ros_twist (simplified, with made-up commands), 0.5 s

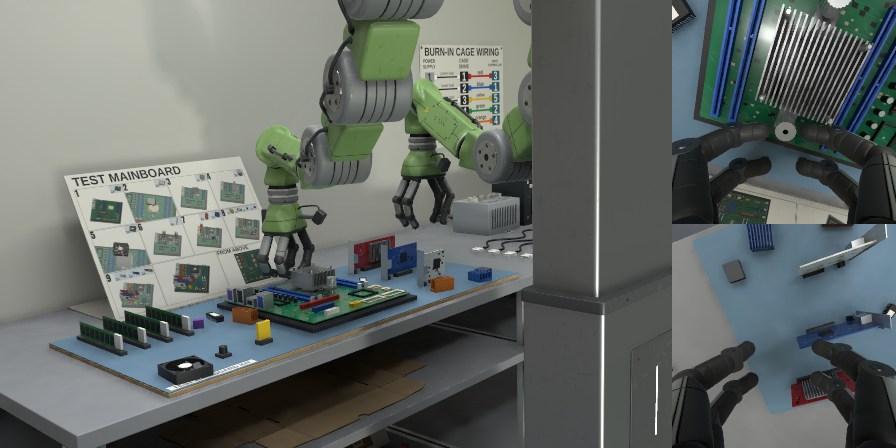R 492 -335 980, 0 0 -100, 26 97 0, 56, tips 19 -36 146, 18 36 147, -18 36 147, -18 -36 147. L 580 -19 902, 0 0 -100, -32 95 0, 25, tips 18 21 131, 18 -21 131, -18 -19 130, -18 19 130. Base. Camera -613 969 1258, 72 -68 -16, -69 -72 -4

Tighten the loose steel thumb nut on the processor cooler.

right_twist: {linear: {x: 0.000, y: 0.000, z: 0.000}, angular: {x: 0.00, y: 0.00, z: 0.00}}
right_gripper: {position: 0.056}
right_thumb: {thumb_x: 0.000, thumb_y: 0.000, thumb_z: 0.000}
right_index: {index_x: 0.000, index_y: 0.000, index_z: 0.000}
right_middle: {middle_x: 0.000, middle_y: 0.000, middle_z: 0.000}
right_ring: {ring_x: 0.000, ring_y: 0.000, ring_z: 0.000}
left_twist: {linear: {x: -0.002, y: 0.000, z: 0.001}, angular: {x: 0.00, y: 0.00, z: 0.00}}
left_gripper: {position: 0.015}
left_thumb: {thumb_x: 0.000, thumb_y: -0.010, thumb_z: 0.000}
left_index: {index_x: 0.000, index_y: 0.009, index_z: 0.000}
left_middle: {middle_x: 0.000, middle_y: 0.008, middle_z: 0.000}
left_ring: {ring_x: 0.000, ring_y: -0.010, ring_z: 0.001}
cmd_vel: {linear: {x: 0.000, y: 0.000}, angular: {z: 0.000}}
